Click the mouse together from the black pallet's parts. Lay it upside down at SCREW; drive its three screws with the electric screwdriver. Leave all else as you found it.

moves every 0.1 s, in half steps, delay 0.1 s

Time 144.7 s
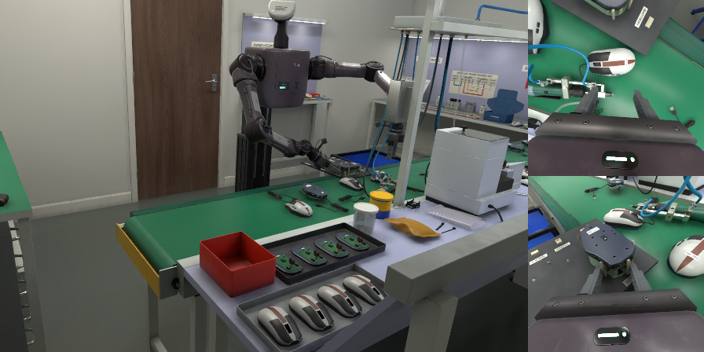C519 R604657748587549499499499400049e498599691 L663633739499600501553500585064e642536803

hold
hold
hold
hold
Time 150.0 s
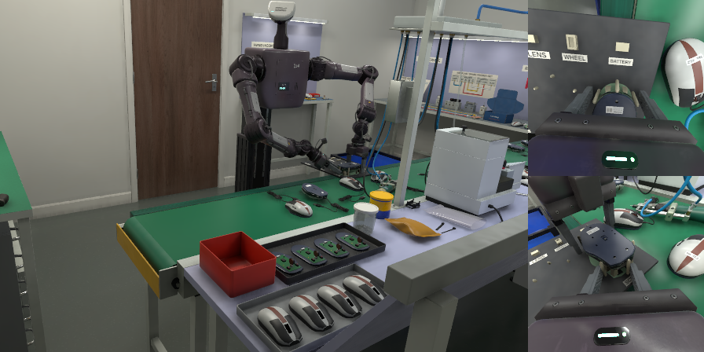C519 R604657748587549499499499400049e498600691 L626658760501600498559498419077e638543819

L498498501500500500490
L498498501500500500490
L498498501500500500490
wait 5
R497500499503500501518
hold
hold
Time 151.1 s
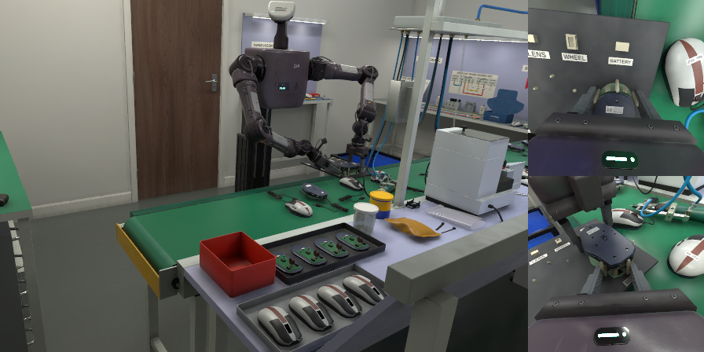C519 R604657748587549499499499400049e498600691 L626658760501600498559498419071e638543819

hold
R498496504503500501500
hold
R498498501
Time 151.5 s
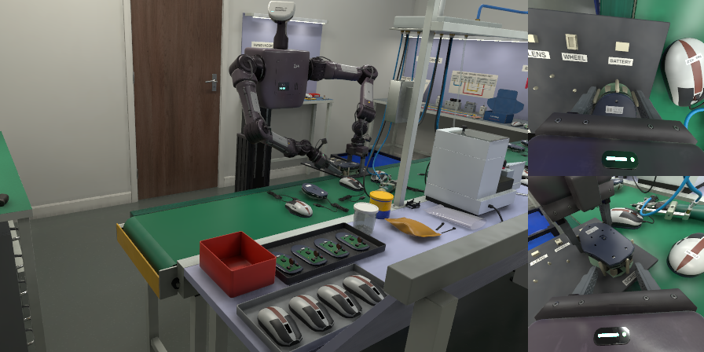C519 R604657748587550499499500400067e498600690 L626658760502600497559497419071e638543820

hold
R493496500
R484490501
R472484501
R461478502
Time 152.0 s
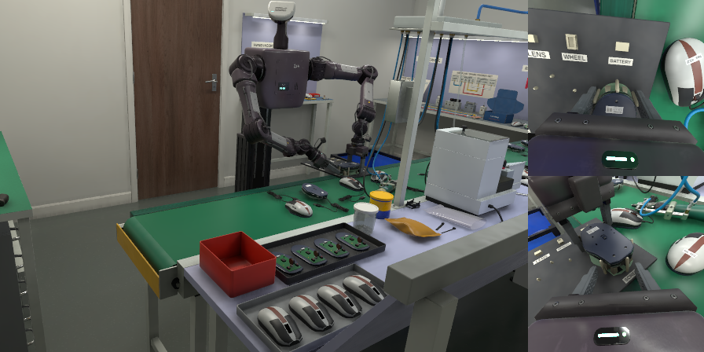C519 R601655748587550499499500400067e496599689 L626658760502600497559497419071e638543819

R453470497
R455466489
R462458474
R470450457
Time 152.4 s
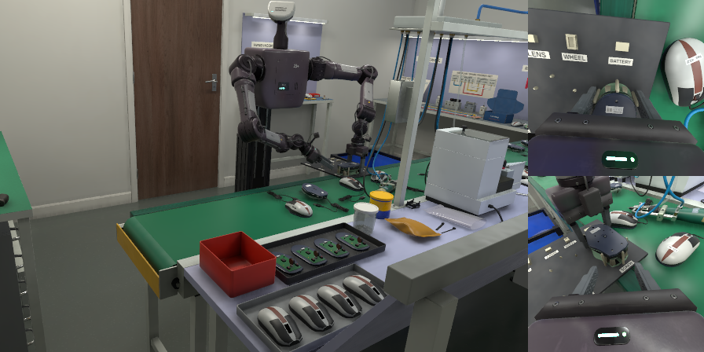C519 R593649747587550500499500400067e492598685 L626658760502600497559497419071e638543820

R474448441
R475452428501502497500
R473460418500506496540 L498498501
R469468408498508494540 L498496501
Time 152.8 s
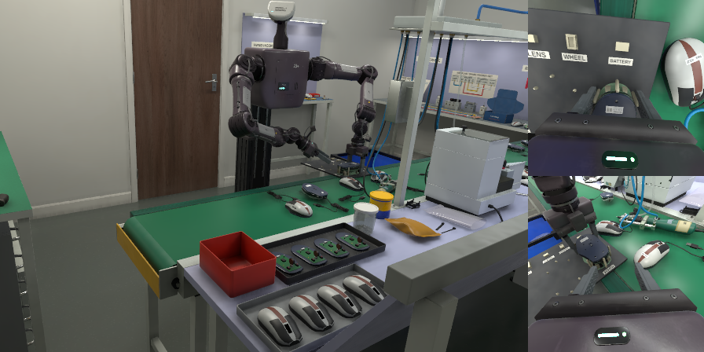C519 R587638733587549499498500400067e483590674 L626658760502600497559497419071e638543820

R468472402498510494540 L498490501
R465476399498510494540 L498480501
R464476400498510494531 L496464500
R462474401498510494500 L493452500
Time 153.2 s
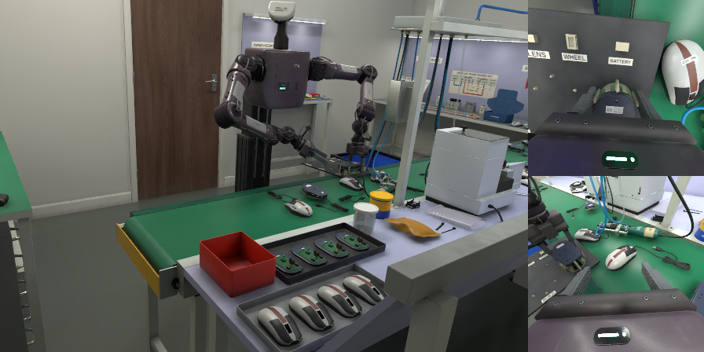C519 R580632708589545491490499401107e464576665 L627655760503600496559495419071e637542822

R462474401498510494500 L494440502
R464474400498510494500e446442490 L497438502
R467474400498510494500 L489448498504496502500
R467476400500510496500 L477460486504492502500
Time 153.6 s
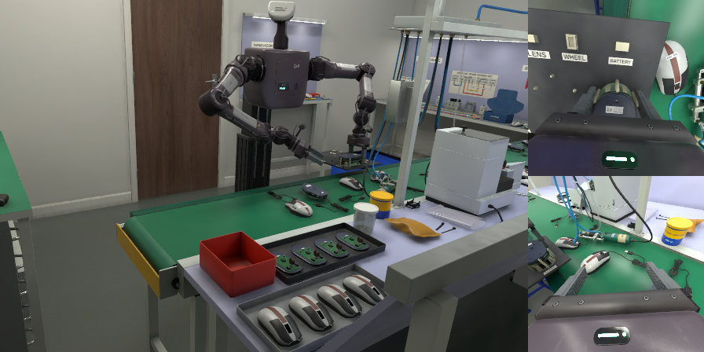C519 R572626686590541484483499402110e451564663 L626644759503600497560496420071e636540826

R465476399500512496500 L461472473505486504500
R464474400498512494500 L445484459506480506500
R464476400498510494500 L435492451504476507500
R463476398498510494500 L431494449503474505500
